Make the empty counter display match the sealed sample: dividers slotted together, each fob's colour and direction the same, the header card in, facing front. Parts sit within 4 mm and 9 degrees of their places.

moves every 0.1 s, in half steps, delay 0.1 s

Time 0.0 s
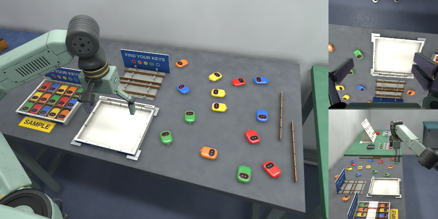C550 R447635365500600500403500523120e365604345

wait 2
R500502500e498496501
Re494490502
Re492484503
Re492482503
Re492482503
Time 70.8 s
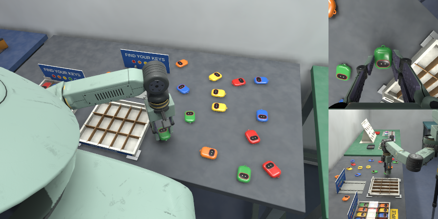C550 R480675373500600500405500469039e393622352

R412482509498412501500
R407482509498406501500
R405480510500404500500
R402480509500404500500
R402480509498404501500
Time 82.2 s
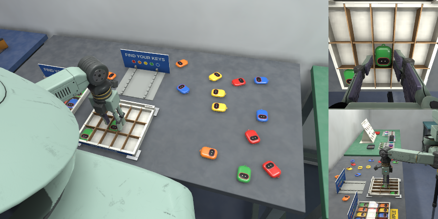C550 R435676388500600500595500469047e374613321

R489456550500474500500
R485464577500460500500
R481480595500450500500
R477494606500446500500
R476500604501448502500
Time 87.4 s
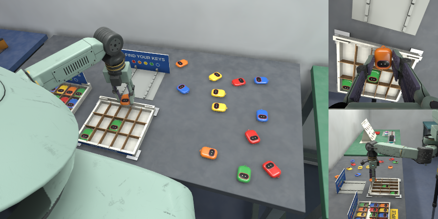C550 R447668407500600501599500487039e386608340

R518542468499522498500
R507534487
R503522497
hold
R500502500
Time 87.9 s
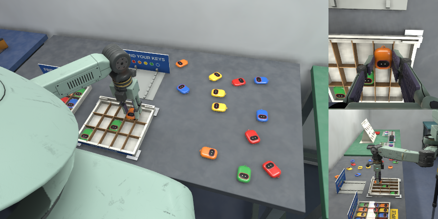C550 R451677399500600500595500470039e384612339

hold
hold
R500500500500500500515
R500500500500500500508
hold
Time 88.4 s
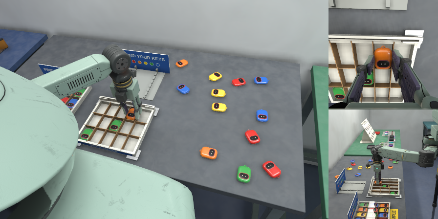C550 R451677399500600500596500470041e384613339

hold
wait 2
R501490502500502500505
R505478503500508500500
R518464513500524500500
R533456522500540500500
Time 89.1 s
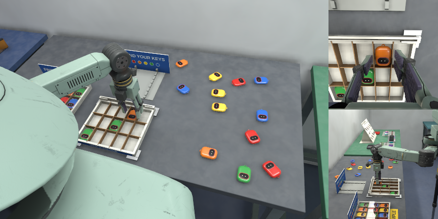C550 R452675400500600500595500468052e384612339

R550466534500562500500
R564480541500578500500
R570494546500588500500
R572500547500588500500
R570500546500588500500
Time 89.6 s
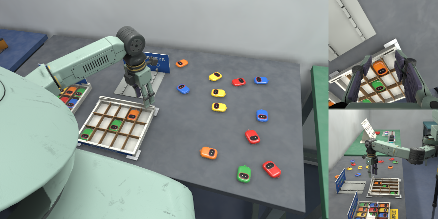C550 R465668409500600500561499421052e395611352

R572500547503588500500
R570502546503588500500
R572506547502588499500
R572516547502588499500
R570526546502588499500
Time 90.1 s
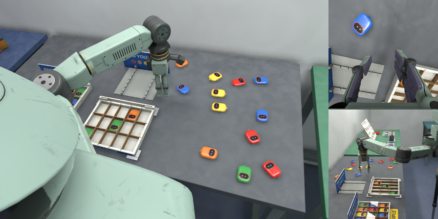C550 R484668421500600499485499401052e413614366

R566536544503584500500
R558540540503574500500
R544532529502554499500
R527520517502534499500
R509510508502516499500
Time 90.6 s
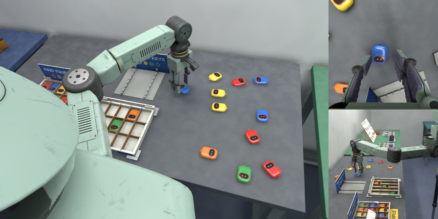C550 R500677432500600499426499433052e431620375

hold
hold
R500498500
hold
hold
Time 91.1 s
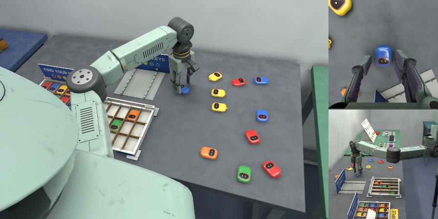C550 R501678433500600500421500438052e432621375

R499508498501500502500
R499514498
R499516498
R500512500500498500482
R500510500
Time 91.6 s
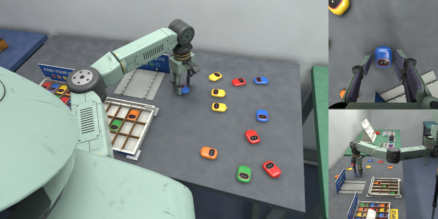C550 R501680432500600500421500438052e432621375

hold
hold
R500498500
R500490500
R500480500500500500494
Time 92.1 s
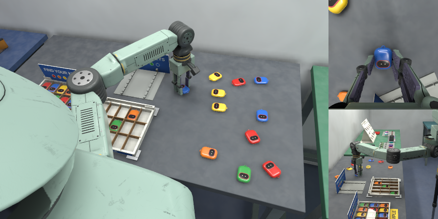C550 R501681432500600500422500438039e432622375

R500474500
R500474500
R500484500
hold
hold
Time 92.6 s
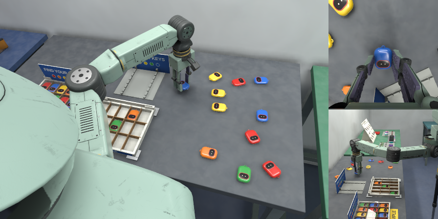C550 R501676432500600500422500438039e432619375

R491498492500492500500
R478494482500482500500
R457488466500464500500
R440486451499448498500
R427484438499436498500e409496458
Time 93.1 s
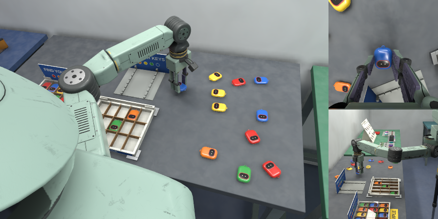C550 R497675429499600500431500428039e426618373

R420482433499432498500
R418482430498428501500
R418482430497428500500
R415484430497426500500
R415484430497426500500
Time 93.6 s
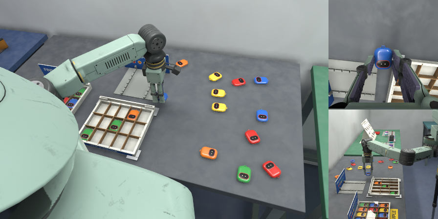C550 R477670411500600501486501401039e402615359

R416484431497428500500
R415486430497428500500
R414490428497426500500
R415496427497426500500
R415502430498428501500
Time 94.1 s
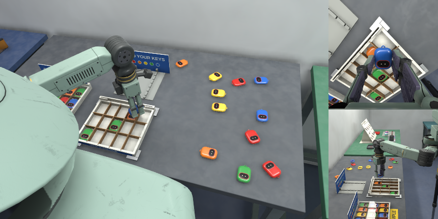C550 R454666393501600501550500413039e383611337

R416506431498428501500
R423516436497432500500e462502399
R436528446497444500500e471516416
R453540461498458501500e480516437
R471542477498474501500
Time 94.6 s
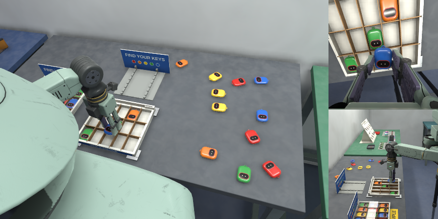C550 R434670376501600500590500457039e371611310

R487534490
R497520497
hold
R500502500
hold
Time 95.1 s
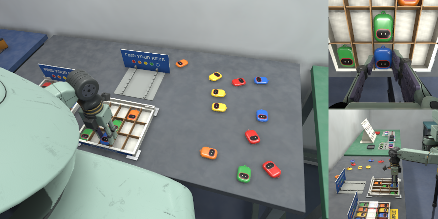C550 R431677373500600500595500468039e370613306

hold
R500500500500500500515
R500500500500500500508
hold
hold
hold
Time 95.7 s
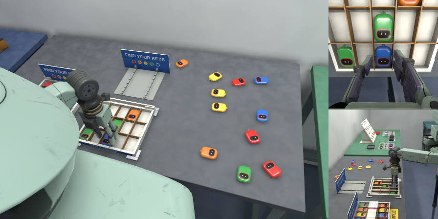C550 R430677373500600500595500468047e370614306

hold
R503490500500500500505
R509480498500504500500
R529478495500516500500
R552484489500528500500
R579492483500542500500
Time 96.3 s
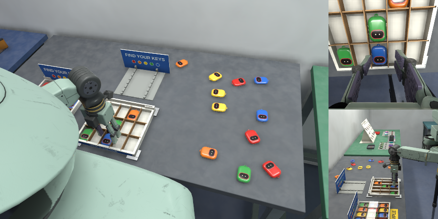C550 R435673372500600500592500461052e371612307

R597498481500552500500
R606500479500556500500
R608500477500556500500
R608500477499558498500
R608500477499558498500
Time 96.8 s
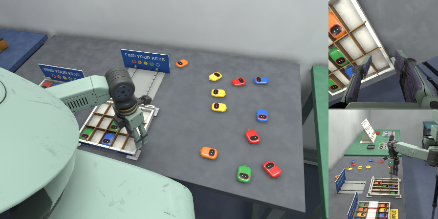C550 R461673366499600500564501423052e377610326

R608500477499556498500
R608500477500556497500
R608500477500558497500e584510594
R608500477502558499500
R608502477500556500500
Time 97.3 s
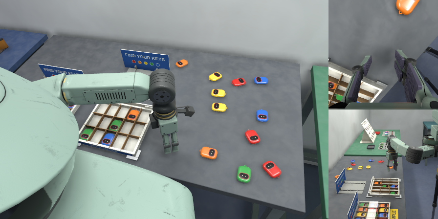C550 R489673361500600500516500401052e396610353

R605504480499554498500
R600512481499554498500
R590522481500550497500
R566522486502536499500
R541516490502522499500
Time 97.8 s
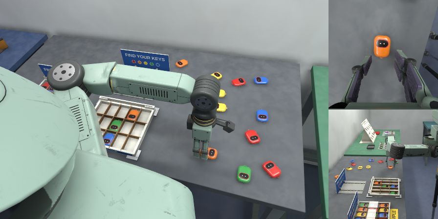C550 R515676355499600500469500405052e424611371

R519508498
R506504501499502498500
hold
hold
R500506500502496499500
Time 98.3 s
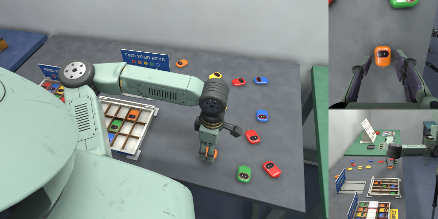C550 R519678355500600500463500407052e430613374

R500514500502494499500
R500516500500494500500
R500514500500498500482
R500508500
hold
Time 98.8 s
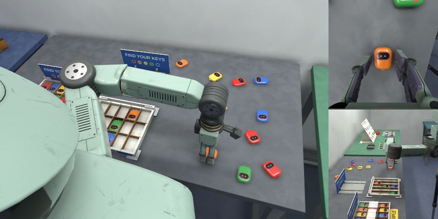C550 R519681355500600500465500406051e430614374

hold
hold
R500492500
R500482500
R500474500500500500494
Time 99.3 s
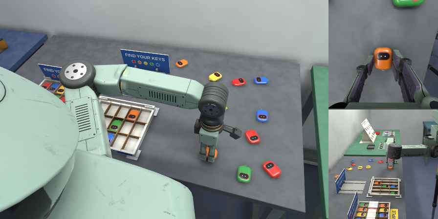C550 R519680355500600501465501406039e430614374

R500474500
R500484500
R500492500
hold
hold
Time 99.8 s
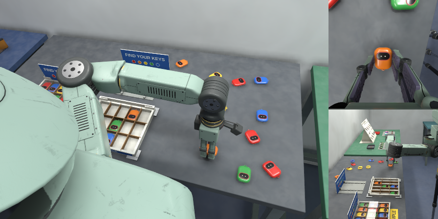C550 R519676355500600500465501406039e430611373

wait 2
R488500502500508500500
R473498504500518500500
R448494509499534498500
R426490513498550501500
R407490516498562501500
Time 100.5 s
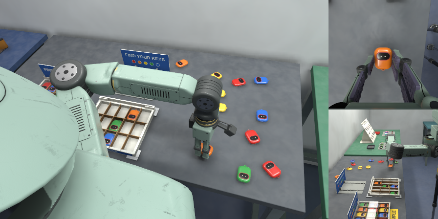C550 R513675356501600500453501412039e423612371

R402490515500566500500
R397490516501568502500e399532435
R396490517500570503500
R396492517500570503500
R396494517500570503500
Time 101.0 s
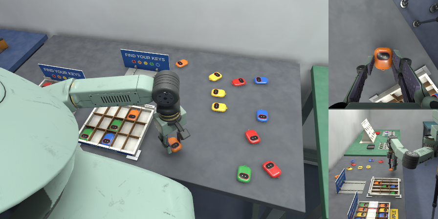C550 R487672360501600500411501454039e397620355

R396496517500570503500e423502405
R397500516500568503500e430496400
R404504515501564502500e446502407
R420508513500556500500e456494417
R444518510498540501500e476488445
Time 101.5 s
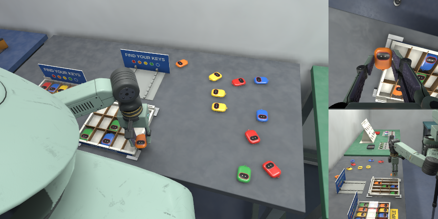C550 R460672364501600500401501513039e377624330

R467524506500524503500e486502470
R487524503501510502500
R496518501
hold
hold
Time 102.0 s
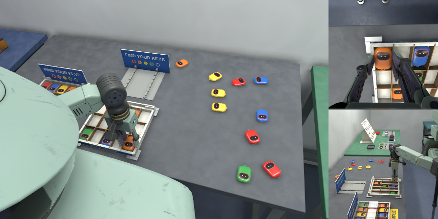C550 R452677365500600500406500533039e373625322

hold
R500500500500500500514
R500500500500500500508
hold
hold
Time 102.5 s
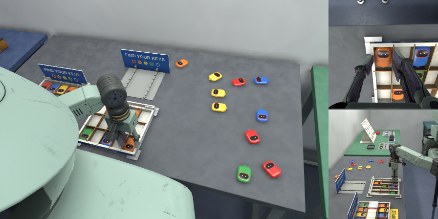C550 R452677365500600500406500533047e373625322

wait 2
R503490500500498500505
R510480502500496500500
R528478513500484500500
R549484525500470500500
R573492536500458500500
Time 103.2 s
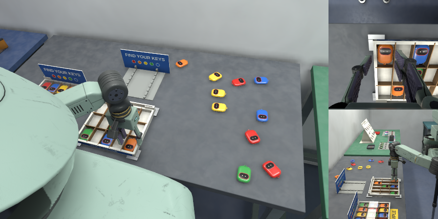C550 R455674367500600500404500528052e375622325

R591498542500448500500
R599500546500444500500
R603500548500442500500
R603500548502442499500
R599500546502442499500
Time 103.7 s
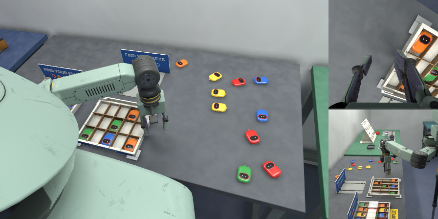C550 R478673378499600499401499483052e392615350

R600500548502442499500
R600500548502442499500
R603500548502442499500
R600500548502442499500
R600502548502442499500
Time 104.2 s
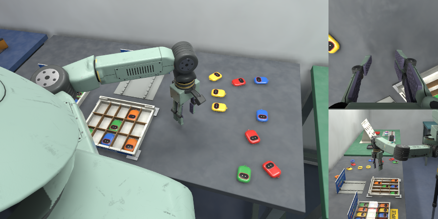C550 R504673390499600499424499435052e417611368

R599504546503442497500
R596514546502444499500
R585522542502450499500
R562524532503462500500
R536518520503478500500
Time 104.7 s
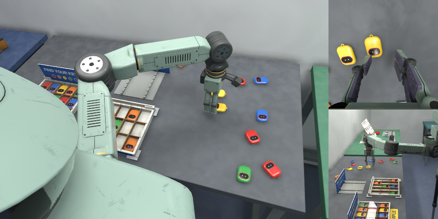C550 R530675402500600499465499407052e443611376

R518510509502490499500
hold
hold
R498500501502500499500
R500502500
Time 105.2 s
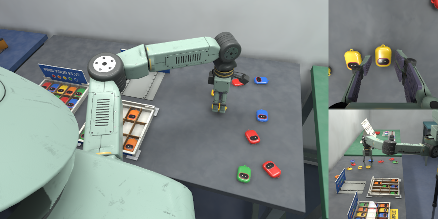C550 R535678404500600499475499403052e449612377

R497508500
R497514500
R497516500
R500512500502500499482
R500508500
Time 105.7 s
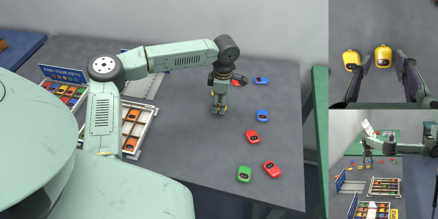C550 R534680404500600500475500403052e448613377

hold
hold
hold
R500490500
R500480500500500500494
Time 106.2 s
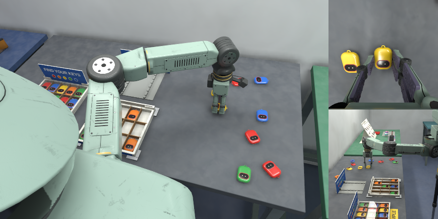C550 R534681404501600501475501403039e447614377

R500474500
R500474500
R500484500
hold
hold
